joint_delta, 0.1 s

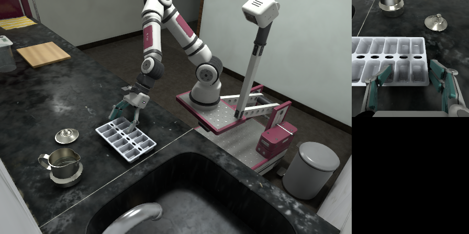R joints 56 43 85 131 -102 42 -96, 863 81 27, 63 11 -76, 18 -98 0, 90. Torso joints 235. Camera 1136 762 659, -48 -61 -63, -82 57 7

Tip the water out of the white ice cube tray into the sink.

R499501499501497501503500
